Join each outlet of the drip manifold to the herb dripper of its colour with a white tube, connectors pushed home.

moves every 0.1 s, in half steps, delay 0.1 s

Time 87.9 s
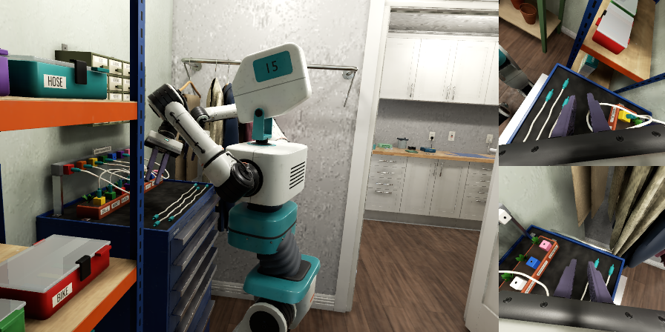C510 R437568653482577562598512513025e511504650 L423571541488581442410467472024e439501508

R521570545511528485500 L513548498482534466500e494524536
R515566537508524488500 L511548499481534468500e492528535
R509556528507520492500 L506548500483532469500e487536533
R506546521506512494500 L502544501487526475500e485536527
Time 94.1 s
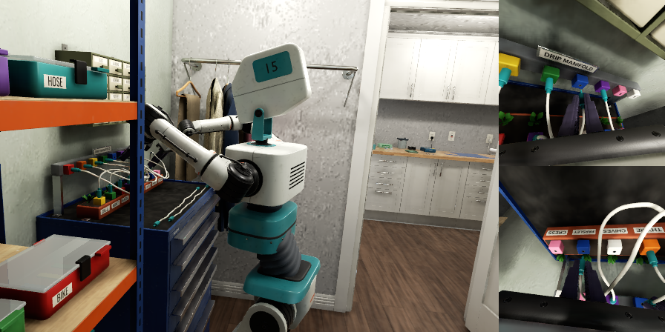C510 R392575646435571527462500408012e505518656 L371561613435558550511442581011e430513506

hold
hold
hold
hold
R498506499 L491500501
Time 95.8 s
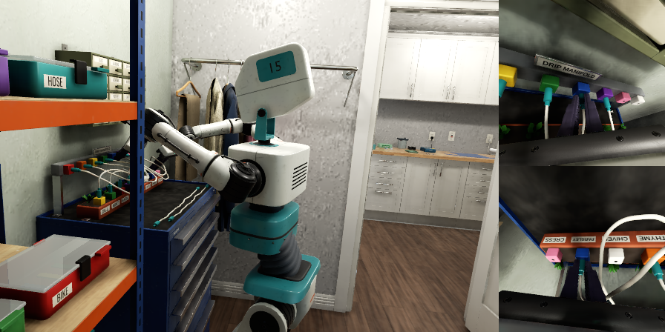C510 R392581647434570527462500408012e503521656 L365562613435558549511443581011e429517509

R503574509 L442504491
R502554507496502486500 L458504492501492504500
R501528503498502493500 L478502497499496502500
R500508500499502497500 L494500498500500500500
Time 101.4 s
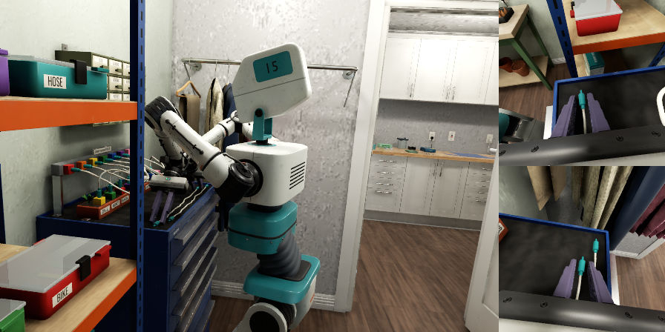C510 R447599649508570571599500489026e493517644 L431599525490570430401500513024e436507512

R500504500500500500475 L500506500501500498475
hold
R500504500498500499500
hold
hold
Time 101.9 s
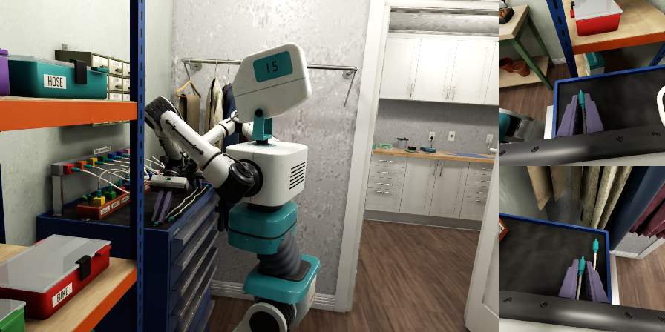C510 R447599649508570571599500489012e493517644 L431599525491571430401500513011e435507512

hold
hold
hold
R500484500497502501500e509484499 L498484506502500501500e511484497
R499462497496506507500 L500460513503502503500
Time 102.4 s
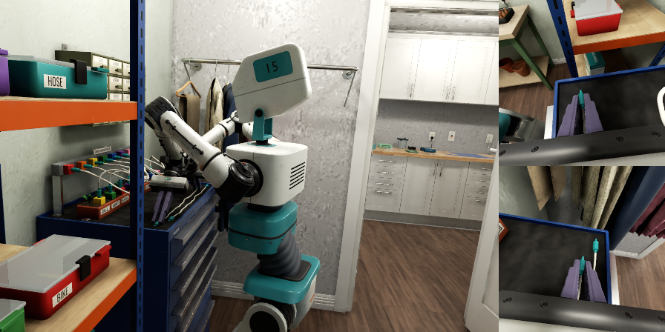C510 R447598649508571570599500488011e493515644 L431598526491571430401500513011e436506512

R501444498492516516500 L504438527508510507500
R502436501487524525500 L507430542511518510500
R501432503483528530500 L507426559516524514500
R501430504482532534500 L510424571520528515500
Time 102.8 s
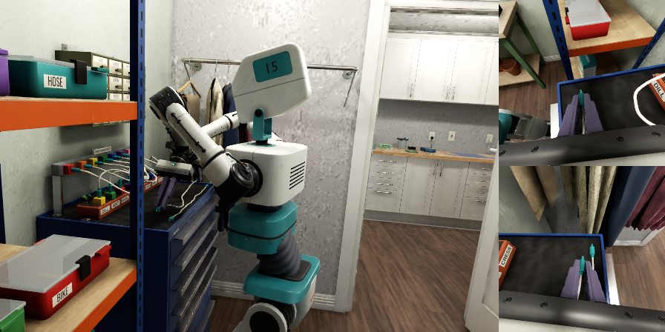C510 R447585649506578562595515472011e502509648 L432584535477576439404491525011e444497510

R500428506482534534500 L509426579522530516500
R499428508482534534500 L507430585523530518500e550462502
R492430510482532534500 L499438592523530518500e546470507
R481434513482532534500 L490444600523532518500
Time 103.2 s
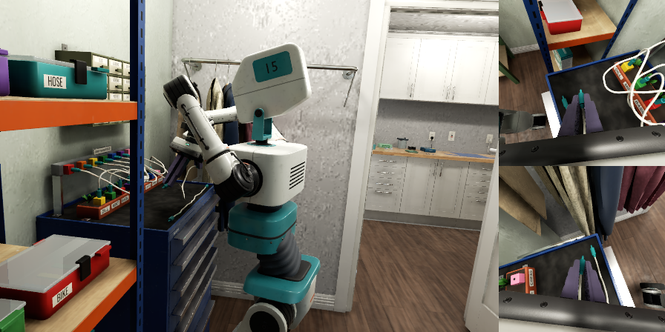C510 R447571650499586551580531449011e511506652 L434570551458580457412475541011e451491510

R466442514482534534500 L478452604525532519500
R453450516484534535500 L471458606527532520500
R444458517483532537500e504494499 L464466608527534520500
R439466518483532537500e499498497 L457472608525534521500
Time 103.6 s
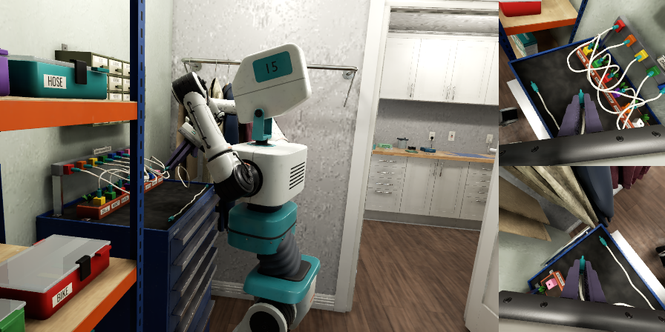C510 R437558654486591540551541424011e517505653 L428559577437577489431452555011e457488513

R435474516483532537500e492504499 L453476609525534521500
R431480517484532535500e489508501 L447480607525534519500
R431484517482532536500e487508500 L444484604527534520500
R432486515482532536500 L444488604527534520500
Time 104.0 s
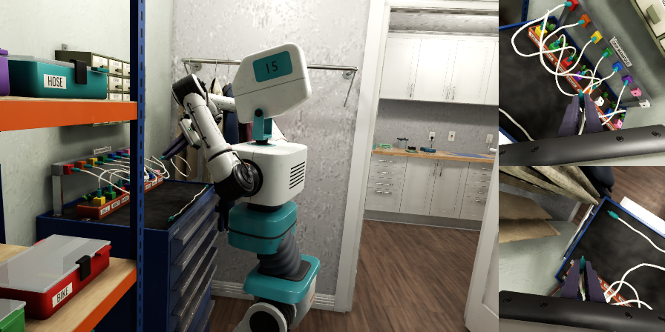C510 R423553658471590533519539410011e514506653 L417554600427566519454433559011e455490515

R431490517483532537500 L444490604525534519500
R429494516483532537500 L440494602525534519500e475524513
R427500516483532537500 L439496600525534519500
R430506514482532536500 L440496598525532519500
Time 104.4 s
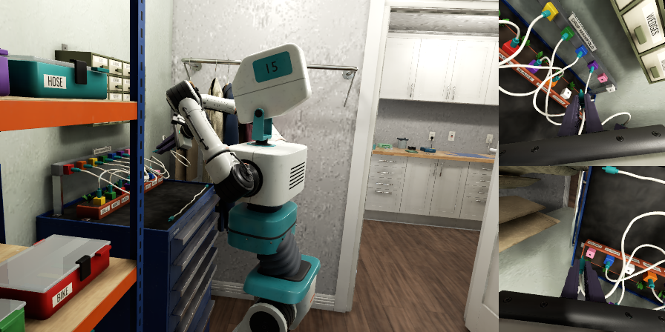C510 R409551661457585531490529405011e512508653 L406552620427552545476419554011e452494518

R439522513482532536500 L438500595525532519500
R450540511484532535500 L436506590524532517500
R466554508485530533500 L433520579521526513500
R478558503486526529500 L431532561515518511500
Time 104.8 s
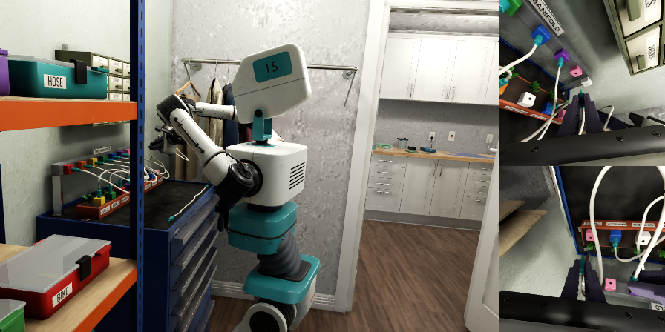C510 R396559664443575533458508409011e509514655 L391552643436531570500409541011e441509524

R489564501490516518500 L437542538508510507500
R494562500495508509500e497516508 L440544516e478550514
R494552500 L448534504e488534511
R496538499 L461520502e493524508
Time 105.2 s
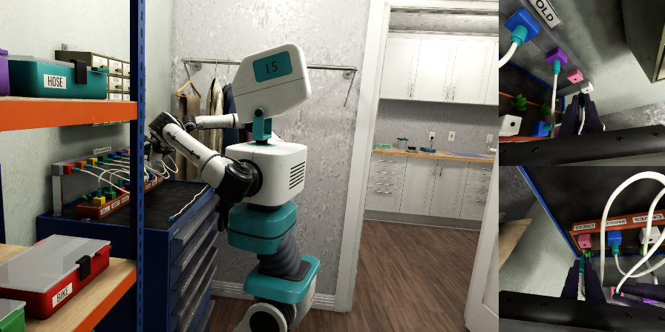C510 R394571664439571535451500413011e509517658 L380560648438526574505407537011e436519527

R500522500 L479510499500500500500e497512503
hold
hold
L500500500
hold
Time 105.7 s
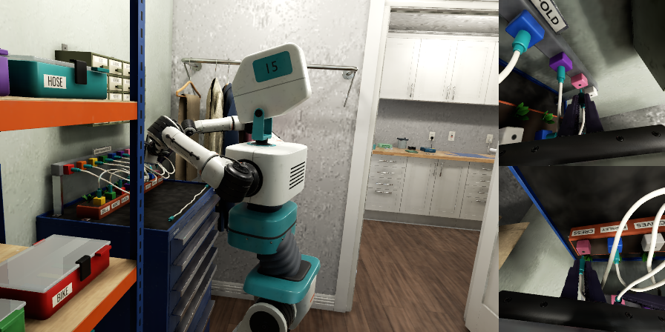C510 R394575664439571535451500413011e508518658 L376561648438526574505407537011e435522528

hold
L500500500
hold
R500502500 L497500501
R500508500 L489500503
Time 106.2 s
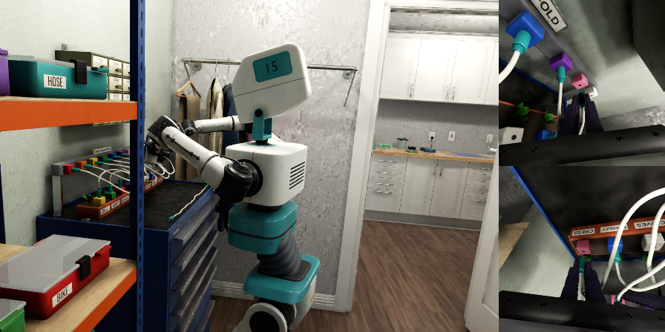C510 R394575664439571535451500413011e508518658 L376561648438526574505407537011e435522528

R500514500 L484502503e494516500
R500516500 L485502501e491518501
R500514500 L485500499e494512498
R501516498 L484498499e496510501
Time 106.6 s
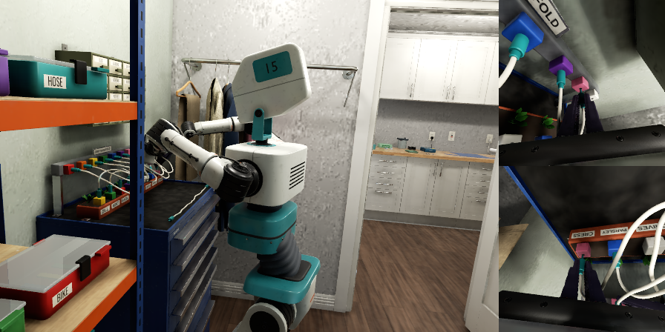C510 R394578664439571535451500413011e508519658 L373562649438526574505407537011e434525529

R502526501499500496500 L477498499502498501500e498510506
R503552503497502491500 L458498494501492503500e503514511
R504572508494502485500 L439498492501488504500e503522516
R506582508493502483500 L427498490500486506500e499530515
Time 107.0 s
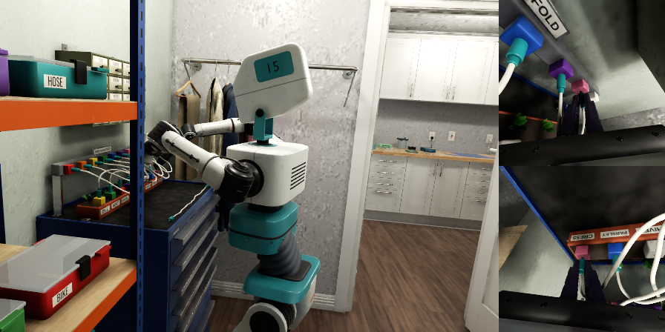C510 R394579664438570535451500413012e507520658 L372562649438526574505407537011e434527529

R507592511492502478500 L418500487502484507500e497532514
R507592511 L416500487e500526513
Le500520513
L426500488500484506500
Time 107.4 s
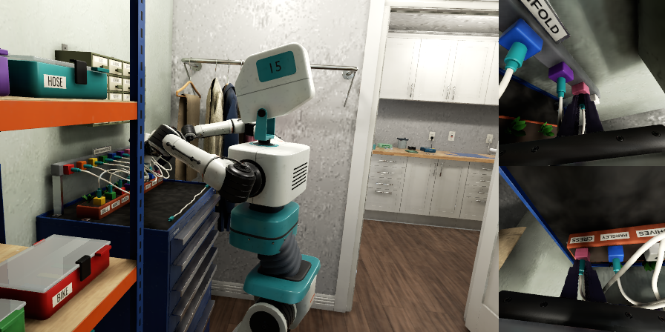C510 R394581664438571534451500413011e506522658 L370561649438526574505407537011e434530531

R505572510495502484500 L436500489500486506500
R504548506497502489500 L458500492501492504500
R503524503498502493500 L480500497501496503500
R500504500499502497500 L498500499500500500500
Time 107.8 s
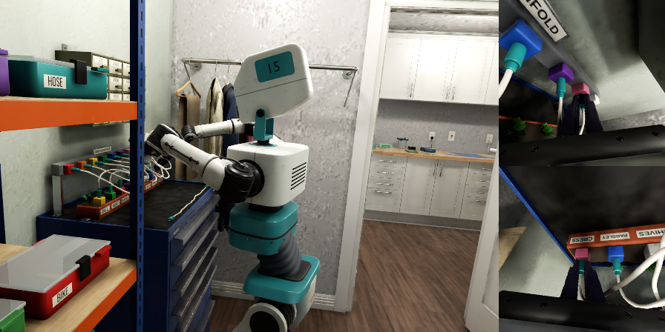C510 R394581664438570535451500413012e507521659 L370561649438526574505407537011e433529529

R498492499500500500500 L508500501501502498500
R498488499 L510500501
hold
hold
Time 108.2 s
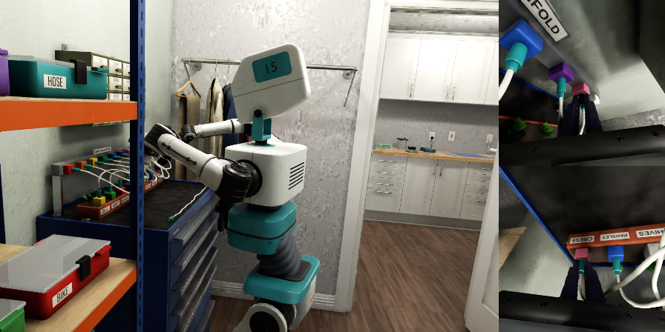C510 R394581664439571534451500413012e508521659 L370562649438526574505407537011e433529528

R499488497501500503513 L510498501498502499514
hold
hold
hold
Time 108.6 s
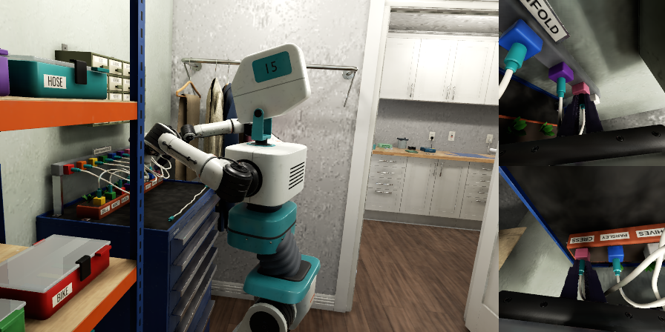C510 R393579664438570535451500413025e508520659 L370562649438527574505407537011e433528528

hold
hold
R505502497 L502500494
R518484491 L515494480
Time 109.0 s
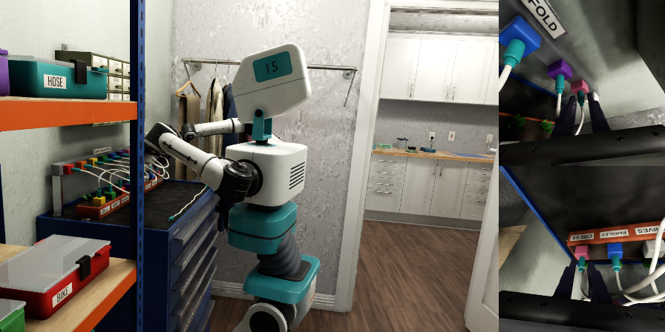C510 R394579664438570535451500413025e508520659 L371561649439527574505407537025e433527528

R529466484501496496500 L532484462
R534460480507488485500 L543474447497496497500
R536458480512480477500e514468490 L546466438492488493500
R536456480517472470500e510466484 L550460432485480489500
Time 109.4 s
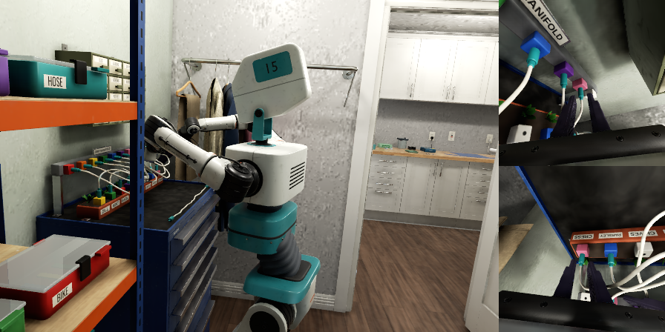C510 R400572660441573534457506410025e512517659 L378557640438529573503408539025e431522520

R538454481518468466500 L556462426478472484500
R542456482517466463500 L561470419475468481500e555418487
R547462486517466461500 L565482414475468479500
R553472493519466462500 L568492411473466478500
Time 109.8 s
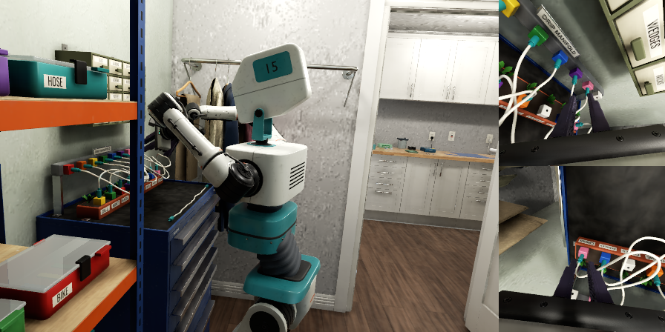C510 R410561656455584530488528405025e513509655 L392549621428548550480417552025e441501513

R558484498520468465500 L569498409472466478500
R562492504518468464500 L570502410471466480500
R563498506518466464500 L571506408471464480500
R563502508518466464500 L572510406473464478500
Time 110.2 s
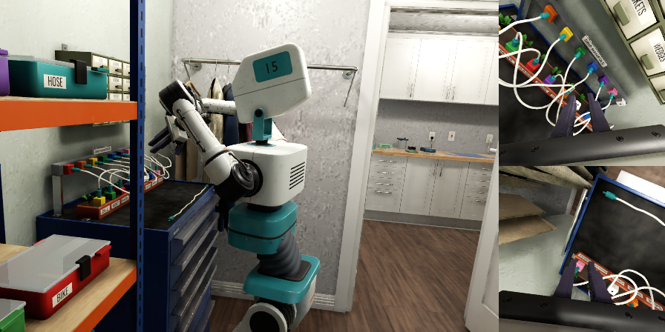C510 R424559656470589533521540411025e515507654 L407549601428566520455433559025e449493513

R562506510519468462500 L574512407473464478500e535480510
R561508512519468462500 L572514404472464478500
R561510512518468464500 L570518403472462478500
R559516512518468464500e511492499 L568528405472462478500
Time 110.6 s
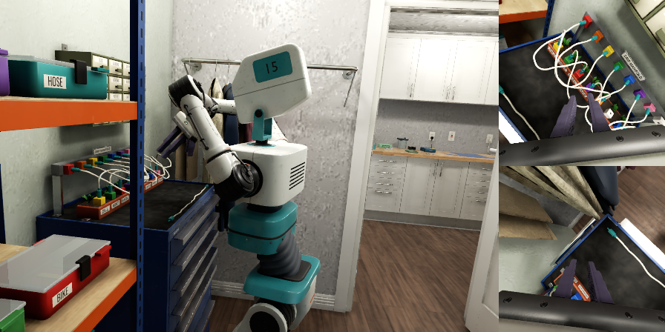C510 R436560658484590540550542424025e517506654 L420551582436576492434450556025e454490513

R558524511519468462500e509494499 L563538407472464478500
R553532512519468462500e504500501 L558548408472464478500e513496513
R547538512518468464500e499504504 L551558410472464478500e510498514
R543546510517468463500e493506502 L543566417473464478500e489514515
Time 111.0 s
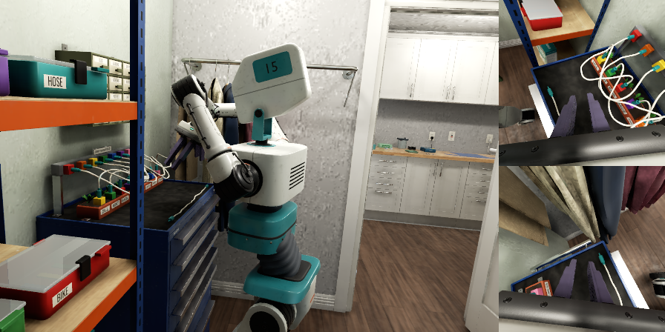C510 R449567661499585552580532449025e519505655 L434561560457580458413475542025e457489515

R533552509517468463500 L534574425473466478500e469530517
R525558506518466464500 L522580434475468481500e461538521
R520558504518468464500 L515578444479470482500e459542520
R513558504517470468500 L508570456484476486500
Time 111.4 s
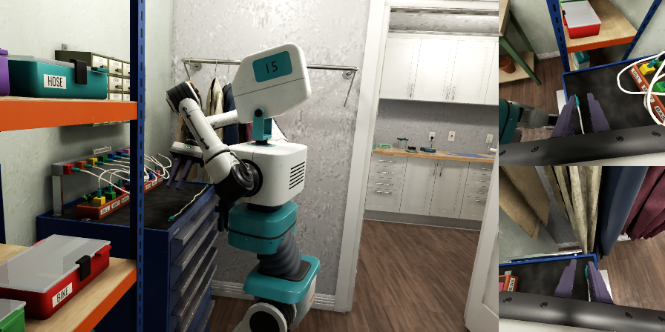C510 R455579663507577564596513474025e514507654 L440578545481574436403494522025e449497520

R508552503513476473500 L503560467489484490500
R503544503508484482500 L501546477493492496500
R501530503 L501530485
R502514501501498498500 L500514494500500500500
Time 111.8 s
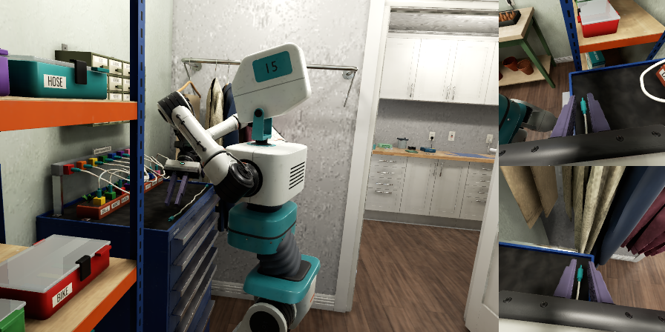C510 R456588663509571570599500487025e508510653 L440589539490571430401500514025e444503522

R501504498
hold
hold
R500518500 L499518502500498500500
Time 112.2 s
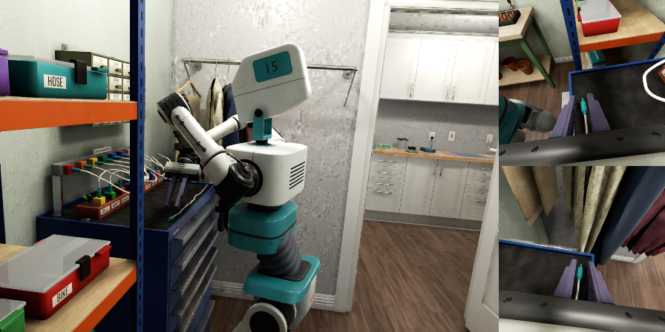C510 R456589663509571570599500488025e508511653 L440589539490571430401500514025e444503521

R499536497 L499536504
R499544497 L499542502
R500538500 L500538500
R502528501 L500530500
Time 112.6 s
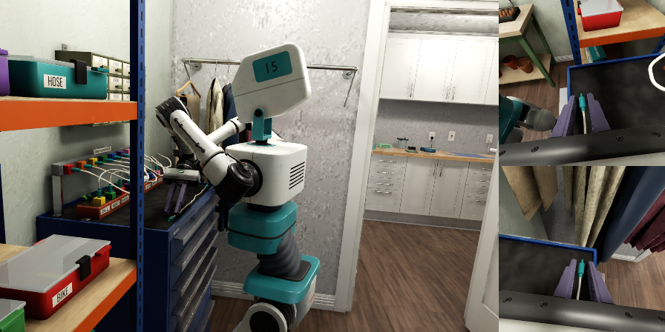C510 R456597663509571570599500488025e505514653 L440597539491571430401500513025e442508524

R500520500 L500520500
L500510500
R500504500
hold
R500504500498502499475 L500504500501500498475
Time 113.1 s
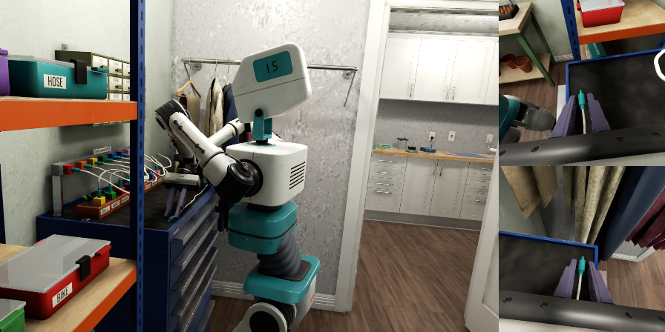C510 R456599663509570571599500488025e504516653 L440599539490571430401500513025e441509525

hold
hold
hold
hold
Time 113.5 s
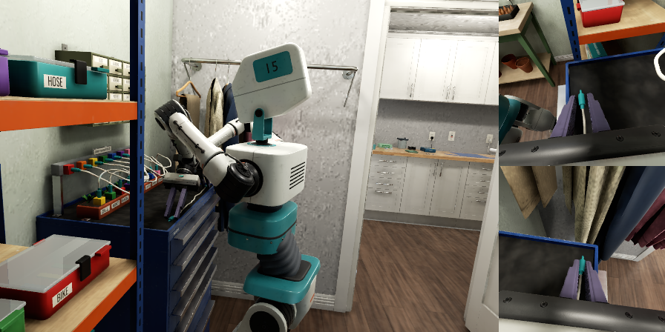C510 R456599663509571570599500487012e504516653 L440599539491571430401500513014e441509525

hold
hold
hold
R501488498500498500500 L501482504502498501500e510484495
R501468498501496498500 L501460511506498502500
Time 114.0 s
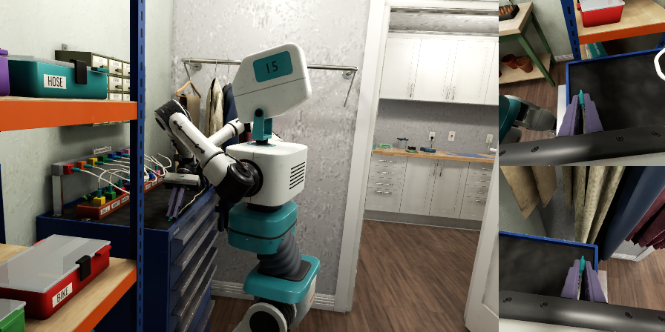C510 R456599663509571570599500487011e504515653 L440599539491571430401500513011e442508525

R501448498503488497500 L502438520513496504500
R499438496504480495500e531464496 L504424527521492505500
R500426494504472493500e540458494 L506416540529488508500
R500418494507466492500 L507414553533486509500
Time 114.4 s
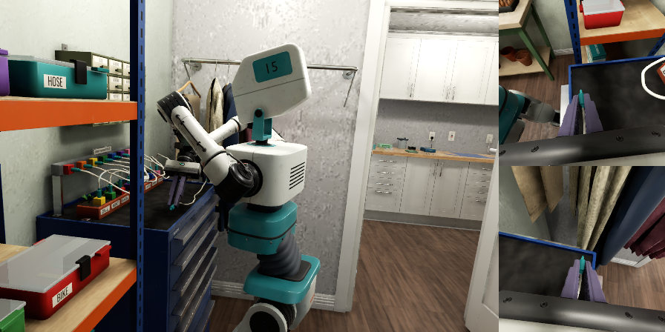C510 R456590662504569572600498496011e509510653 L440587544491577437401496509011e445501519

R499414497508462490500 L504416563537484510500
R492416497508462490500 L498420569537484510500
R473420497508462490500 L481428576537484510500e522476484
R454428499510460489500 L466438583539486511500e517486493
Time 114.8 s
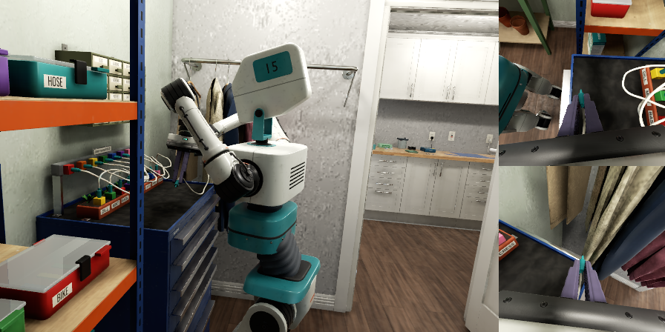C510 R455569661486566574596490527011e523502653 L441567559491592462401488494011e451491510

R436440502510460489500 L449452588540486511500e507496498
R421454503508458490500 L438462589540484511500e497502503
R412466504508458490500 L431468586540484511500e492506504
R410474504509458492500 L427476585540484511500e488510504
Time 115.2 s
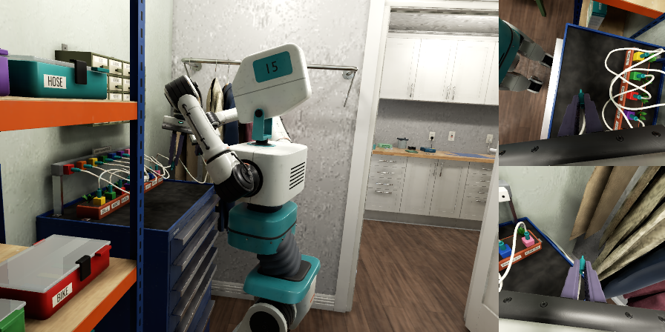C510 R443558661471563572584481551011e524500653 L431557576487598486403484480011e452491511

R410480504509458492500 L423482586542484512500e486514504
R410486504508458490500 L421484585542484512500
R408490505508458490500 L419488585542484514500
R408492505508458490500 L419492585542484514500
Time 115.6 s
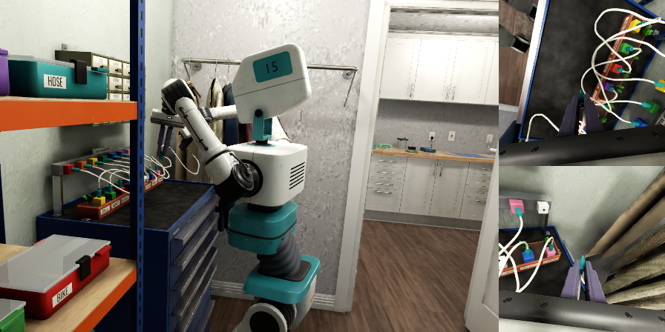C510 R420553663453562563560470574011e519503653 L413552597478596517409486461011e448495513

R408496505507458492500e473514499 L418500582540486511500
R410498504507458492500 L419510578540486511500
R414506505509460492500 L426538562540484513500
R418514504507464492500 L441564543538484513500
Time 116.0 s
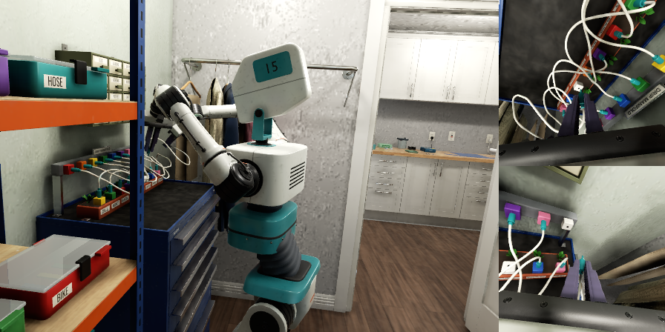C510 R401551664440563549532462587011e512507653 L395552614467585541415492447011e442501515

R427526505506470494500 L463584523535488510500
R439536505503478497500 L481592513527492507500e487508487
R450538504503488499500 L500576525514496503500e484524511
R456530504 L508550545e486536535
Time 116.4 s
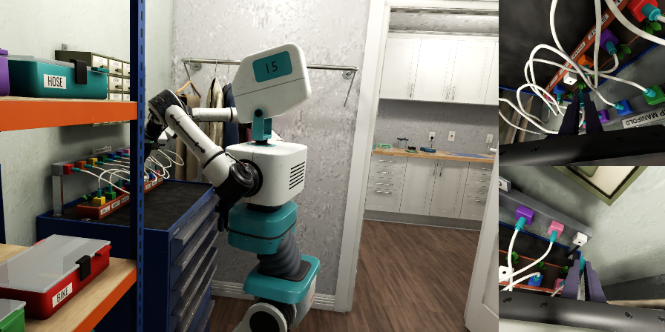C510 R386557666434564539513458590011e503514652 L388570619457571556420500439011e439504513

R463520504 L507526547500500500500e497530541
R473512504 L506512538
R487502500 L504502520
R496500499
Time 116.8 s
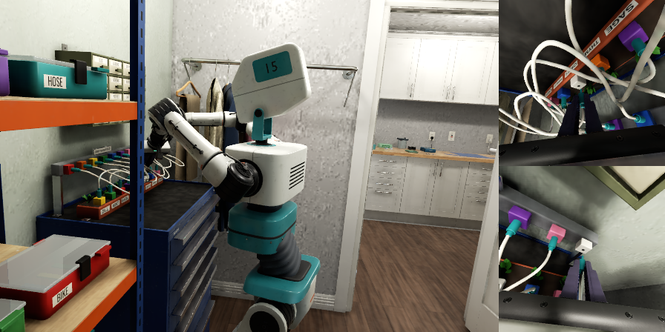C510 R379561666434564539512457590012e498517649 L389575628457571556420500439011e439509521

L500498500502500501500
hold
hold
R493502502 L498508499
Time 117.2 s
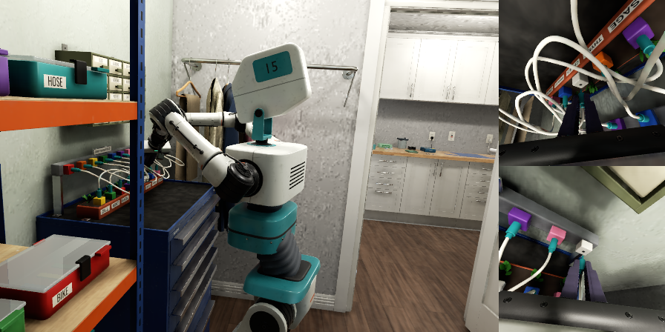C510 R378561666434564539512457590012e498517649 L389574629457571557420500439011e439509520

R486502504 L499516497
R484502503 L501518498
R487500500 L500514500
R487500500 L502514501
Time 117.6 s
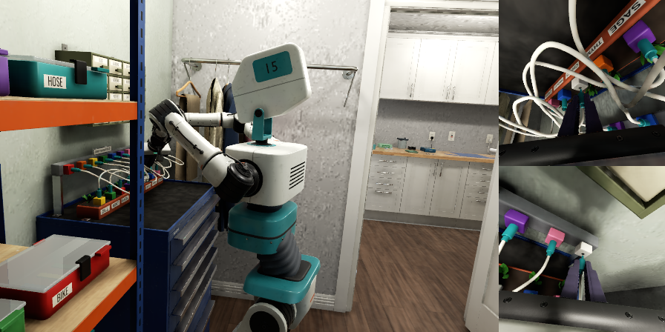C510 R376561667434564539512457590012e496518648 L389577628457571556421500439011e438509521

R483500501 L501520498498500499500
R475500500499498504500 L499540496493500496500
R466500501500494506500 L496564494488498492500
R460500501501494509500 L496574492486498491500
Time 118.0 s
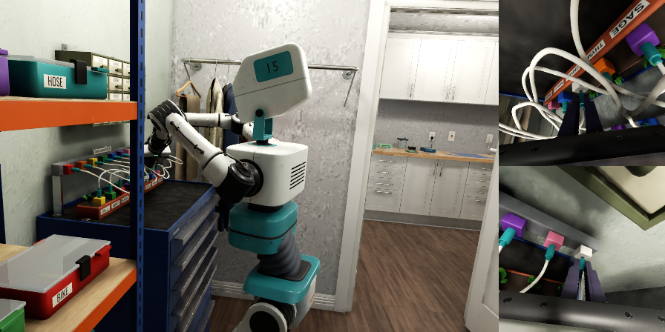C510 R374561667434564539512458590012e492520646 L389579628457571556421500439011e438511522

R451500501501494511500 L497584491485500489500
R453500501 L496576492
L496576492
R456502500 L495574490
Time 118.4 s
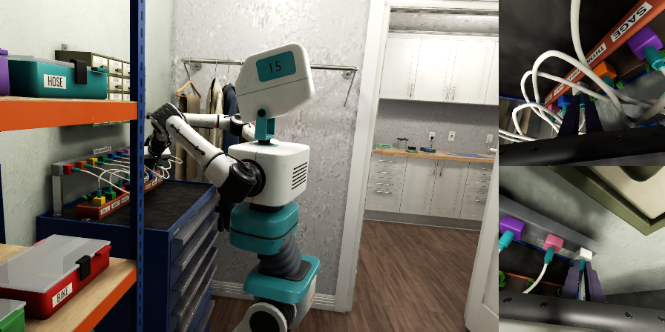C510 R372561667433564538512458590012e490521644 L389581628457571556420500439011e437513522

R458502501 L495570490486498491500
R468502500502496507500 L496550492490498492500e492516504
R483500501501498503500 L497526495495498496500e491510495
R495500503500500500500 L500506500499500497500
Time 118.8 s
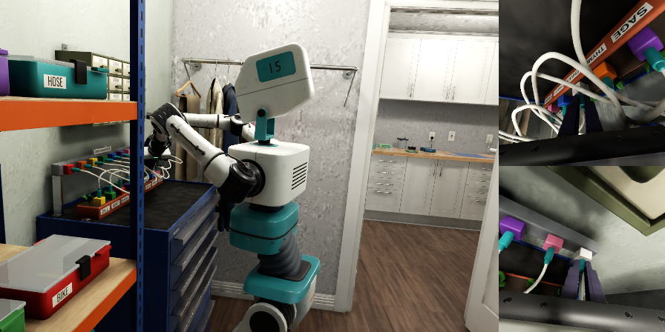C510 R372561667433564539512458590012e491521645 L389581628457571556421500439011e437512522

R502500501501500498500 L500490500502500501500
R504500499 L498486499
L498486499
R504500499 L499486502
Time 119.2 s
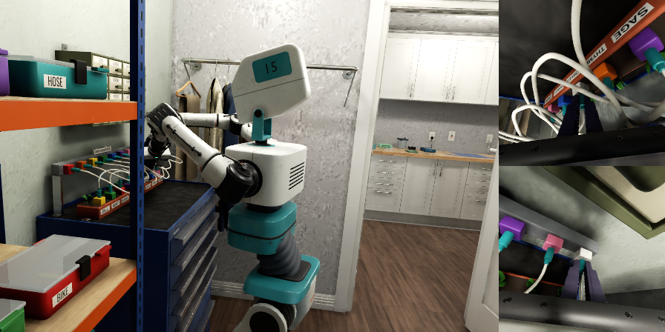C510 R372561667434564539512458590012e492520646 L389581628457571556421500439011e436512520

hold
R506500500500500500513 L499486502503500503513
hold
R504500499 L500486500
